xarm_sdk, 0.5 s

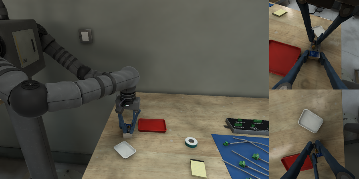R 585 -241 47, 0 0 -100, -98 21 0, 11. L 579 -178 24, 1 -71 -71, -100 -1 0, 39. Camera 573 -866 528, 6 91 -41, 100 -6 0
right.set_servo_cartesian([585.0, -241.4, 46.9, 180.0, -0.2, -102.4])
right.set_gripper_position(78)
left.set_servo_cartesian([579.4, -178.5, 24.4, 179.9, -45.0, -89.1])
left.set_gripper_position(269)

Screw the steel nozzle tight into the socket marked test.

right.set_servo_cartesian([581.0, -239.7, 45.9, 180.2, -0.1, -127.3])
right.set_gripper_position(127)
left.set_servo_cartesian([579.3, -178.3, 24.4, 179.8, -45.0, -89.1])
left.set_gripper_position(181)
